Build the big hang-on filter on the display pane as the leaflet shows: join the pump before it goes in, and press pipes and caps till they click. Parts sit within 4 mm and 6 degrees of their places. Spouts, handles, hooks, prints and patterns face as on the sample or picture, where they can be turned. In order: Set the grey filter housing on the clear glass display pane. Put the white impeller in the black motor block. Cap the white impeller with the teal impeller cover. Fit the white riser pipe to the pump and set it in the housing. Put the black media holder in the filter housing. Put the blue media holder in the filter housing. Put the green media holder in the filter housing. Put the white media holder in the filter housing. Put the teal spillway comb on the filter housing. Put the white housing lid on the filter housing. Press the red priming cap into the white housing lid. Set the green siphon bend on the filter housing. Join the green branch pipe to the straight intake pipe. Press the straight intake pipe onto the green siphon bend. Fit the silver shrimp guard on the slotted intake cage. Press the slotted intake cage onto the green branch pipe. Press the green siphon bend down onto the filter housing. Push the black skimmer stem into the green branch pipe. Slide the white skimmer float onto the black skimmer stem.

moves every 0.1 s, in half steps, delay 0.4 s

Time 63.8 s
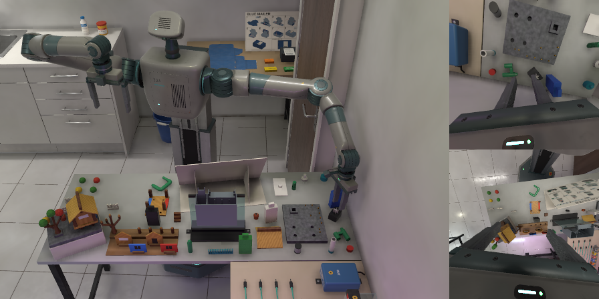C540 R381730590500600500597500474128e305679627 L615838552500600501465499594040e595739627

hold
hold
hold
hold
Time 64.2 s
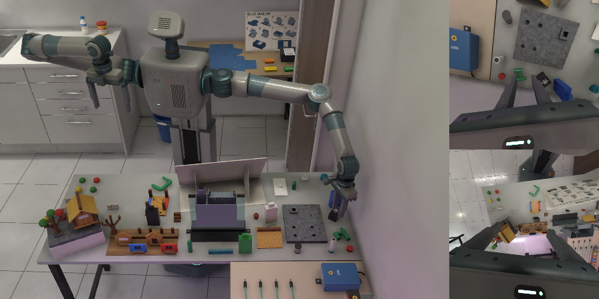C540 R381730590500600500597500474128e305679627 L613838545500600501465499594040e594740622

hold
B501496500
B505485500
B509473501
B511468501
B508476500
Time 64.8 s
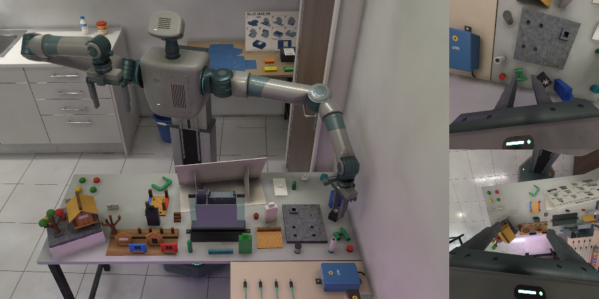C540 R381730590500600500597500474128e305679627 L613838545500600501465499594040e594740622

hold
hold
hold
hold
